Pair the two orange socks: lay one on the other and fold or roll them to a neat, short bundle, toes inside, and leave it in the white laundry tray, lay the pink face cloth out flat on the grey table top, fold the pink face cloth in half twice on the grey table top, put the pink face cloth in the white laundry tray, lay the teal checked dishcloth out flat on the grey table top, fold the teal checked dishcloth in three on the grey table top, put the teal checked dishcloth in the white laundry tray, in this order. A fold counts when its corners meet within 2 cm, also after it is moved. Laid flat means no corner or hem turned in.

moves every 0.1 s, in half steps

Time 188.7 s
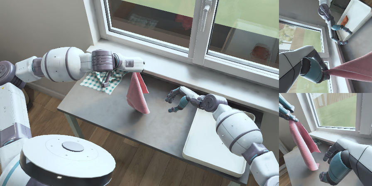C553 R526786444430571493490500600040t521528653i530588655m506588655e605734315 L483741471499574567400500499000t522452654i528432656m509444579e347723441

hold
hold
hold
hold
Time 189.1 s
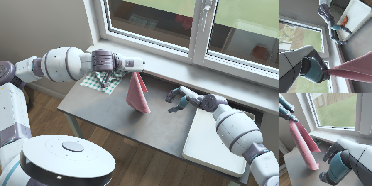C553 R526786444430571493490500600040t521528653i530588655m506588655e605734315 L483741471499574567400500499000t522452654i528432656m509444579e347723441

hold
hold
hold
hold
hold
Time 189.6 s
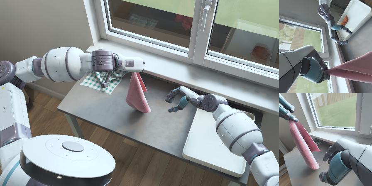C553 R526786444430571493490500600040t521528653i530588655m506588655e605734315 L483741471499574567400500499000t522452654i528432656m509444579e347723441

hold
hold
hold
hold
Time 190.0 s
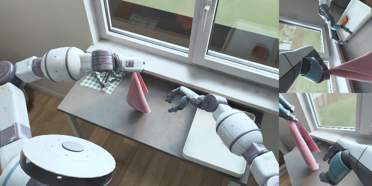C553 R526786444430571493490500600040t521528653i530588655m506588655e605734315 L483741471499574567400500499000t522452654i528432656m509444579e347723441

hold
hold
hold
R490504522500502500500t500501500i500498500m500499500e495494522
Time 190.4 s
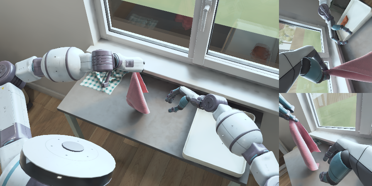C553 R526786444430571493490500600040t521528653i530588655m506588655e605734315 L483741471499574567400500499000t522452654i528432656m509444579e347723441

R477510546501506502500t500504500i500495500m500496500e488492545 Le496494500
R461516573501508502500t500503500i500498500m500499500e480492571
R455518589500512500500t500508499i500495499m500498499
R448522598500512500500t500501500i500499500m500497500
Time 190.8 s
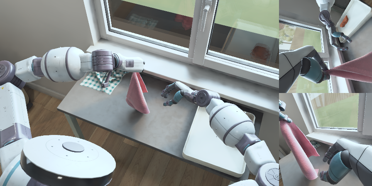C553 R519789457429571496495500600033t521532653i530584655m506586654e601733328 L483741471499574567400499499000t522452654i528432656m509444579e347722441

R448520598500514500500t500501500i500497500m500499500
R448522583500512500500t501506499i500494499m500497500e460486582
R449518563502510499500t500499500i500499500m499500500e463482569
R449520538t500499501i500502500m500499500e469482553 L499500498499500498500
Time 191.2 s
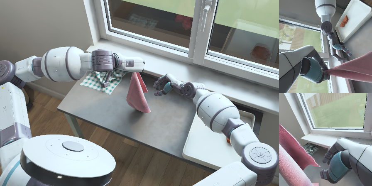C553 R508793474429570501502501600025t522536652i530579654m506583654e593731345 L483741471499574567400500499000t522452654i528432656m509444579e347722441

R448522521502504499500
R450520510
R453520504t500501500i500498500m500499500
R469512503t500505500i500496500m500495500
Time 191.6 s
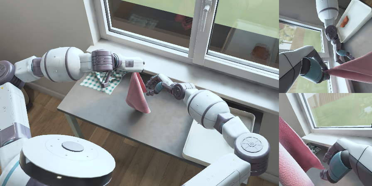C553 R498797477429570503504500600029t521533653i530582654m506583654e588729352 L482741471499575567400500499000t522452654i528432656m509444579e346722441

R486506502t500506500i500496500
R496502500t500505500i500495500m500495500
R497502499t500505500i500495500m500495500
R496502500t500505500i500495500m500495500
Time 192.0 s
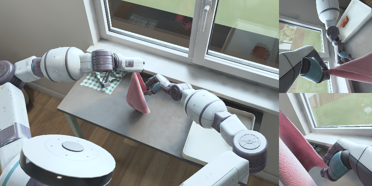C553 R496798477429571503504500600017t522539653i530576655m506577654e588728353 L483741471499575567400500499000t522452654i528432656m509444579e346722441

Rt500505500i500495500m500495500
R496502500t500505500i500495500m500495500
Rt500505500i500495500m500495500
R496500500t500505500i500495500m500495500
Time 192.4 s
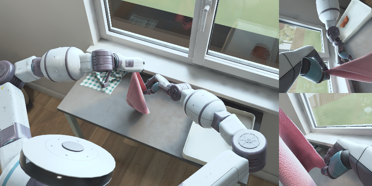C553 R495798477429571503504500600004t522546654i530570655m506571655e587727354 L482741471499575567400500499000t522452654i528432656m509444579e346722441

Rt500505500i500495500m500495500
R496502500t499506500i500494500m500495500
Rt500507499i500493499m500495500
R496502500t500503498i500492498m500494499
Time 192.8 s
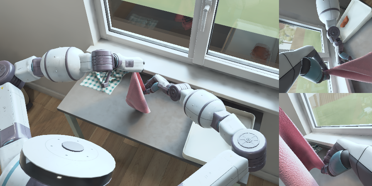C553 R494798477429571503504500600000t522546655i530568656m506566655e587727354 L482741471499575567400500499000t522452654i528432656m509444579e346722441

Rt500509498m500498499
R496502500t501517495i499490496m500497497
Rt501524493i499487495m500495497
Rt502524492i499485494
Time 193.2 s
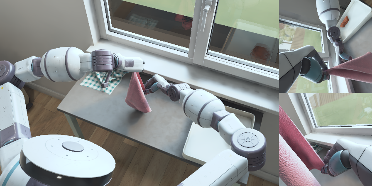C553 R494799477429571503504500600000t521547655i530567656m506565655e587727355 L483741471499575567400500499000t522452654i528432656m509444579e346722441

hold
hold
hold
hold
R517486499499500494500e502474495 L497496508502514499500
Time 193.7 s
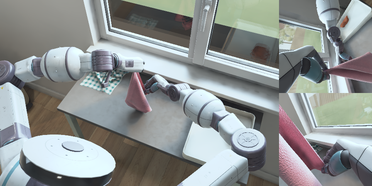C553 R494799477429571503504500600000t521547655i531566656m505565655e587727355 L483741471499575567400500499000t522452654i528432656m509444579e346722441

R531472497500498487500e501450493 L494492516502526499500
R540458497501498482500e501436488 L488488523503536497500
R540458495500498480500 L488486523503538497500
R544458495499498478500 L489486525503540497500
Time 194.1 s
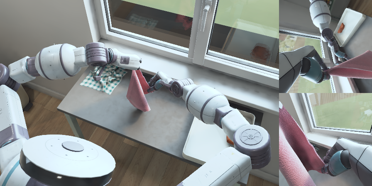C553 R501792477437578503503499600000t520547655i531566656m505565655e587716352 L482739474515573566402501521000t522452654i528432656m509444579e340724438

R545462493499498478500 L492492526503540497500
R544460495499498478500 L493494527503540497500
R542458496499498478500 L493496527503540497500
R540458495499498478500 L493500527503540497500
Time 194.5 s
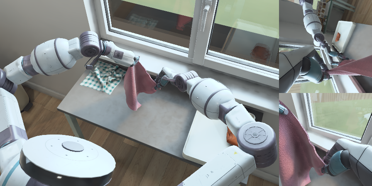C553 R511785475449586502502499600000t520547655i531566655m505565655e587706349 L481737479535572561412502547000t522452654i528432656m509444579e336728436

R541456494501496478500 L493504527503540497500
R540456495499496478500 L495508528502540499500
R540456495499498478500e493456485 L497512528502540499500
R540456495499498478500e491452484 L498516529504540498500e528526514
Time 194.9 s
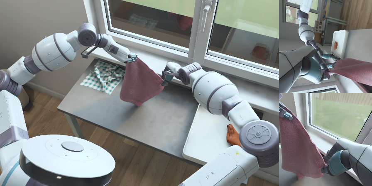C553 R520776474463593501500499600000t520547655i531566655m505565655e586697346 L481738484552570549429503570000t522451654i528432656m509444579e339734438

R539454493499498478500 L498520529503540497500e533522516
R537452494499498478500e498472486 L500518529503540497500e541522517
R537456494501498478500e502484486 L501522526504538498500
R535464495499498478500e499484489 L505524526504538498500
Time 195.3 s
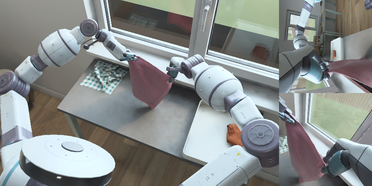C553 R528767473477597501499499600000t520547655i531566655m505565655e586691343 L481742489566567534452503587000t522451654i528432656m509444579e346739441

R530464498500498480500e495480494 L508526527504538498500
R526466499500498480500e497488497 L510528526502540499500
R524470500500498480500e499496498 L511530524503540501500
R525472502500498480500e496490500 L515530524504540500500
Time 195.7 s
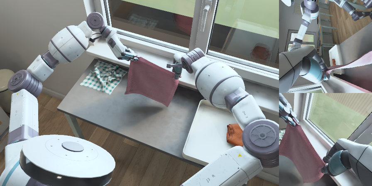C553 R534760473491600500497499600000t520547655i531566655m505565655e586689341 L483747493574566515478502598000t522451654i528432656m509444579e360742445

R527474505499498478500e490482502 L519532527504538500500
R528478514499498478500e485482511 L523534536504536498500
R530484523499498483500e482486519 L524536544502532499500
R529498535499498489500 L523532546503520501500
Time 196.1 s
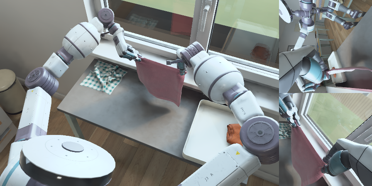C553 R541756476505600500496500600000t520548655i531566656m505565655e583685343 L487753499577563496504501600000t522451654i527432656m509444579e379742449

R525510539 L522522543
R516512526 L511510528
L501502513
R502498499
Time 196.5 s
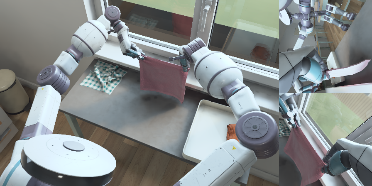C553 R544757481506600500495501600000t520548655i531566656m505565655e581687347 L490757505577564493508500600000t522451654i527432656m509444579e389741450

hold
hold
hold
hold
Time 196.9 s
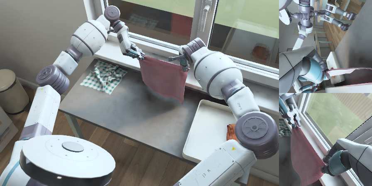C553 R544757481507600500495500600000t520548655i531566656m505565655e581687347 L490756505577564494508500600000t522451654i527432656m509444579e389741450

hold
hold
hold
hold
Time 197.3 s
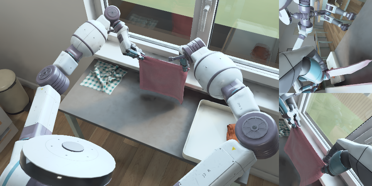C553 R544757481507600500495500600000t520548655i531566656m505565655e581687347 L490756505577564494508500600000t522451654i527432656m509444579e389741450

R502502499
hold
hold
hold
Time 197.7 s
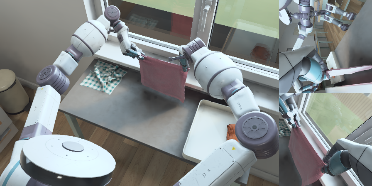C553 R544757481507600500495500600000t520548655i531566656m505565655e581687347 L490756505577564494508500600000t522451654i527432656m509444579e389741450

hold
hold
hold
hold
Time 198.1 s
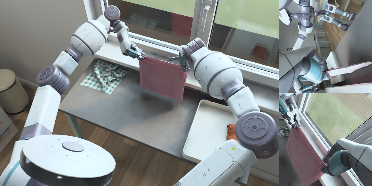C553 R544757481507600500495500600000t520548655i531566656m505565655e581687347 L490756505577564494508500600000t522451654i527432656m509444579e389741450

hold
hold
hold
hold
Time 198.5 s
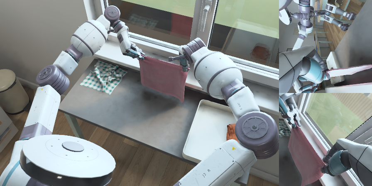C553 R544757481507600500495500600000t520548655i531566656m505565655e581687347 L490756505577564494508500600000t522451654i527432656m509444579e389741450

hold
hold
hold
hold
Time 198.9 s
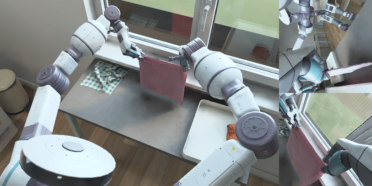C553 R544757481507600500495500600000t520548655i531566656m505565655e581687347 L490756505577564494508500600000t522451654i527432656m509444579e389741450

hold
hold
hold
hold
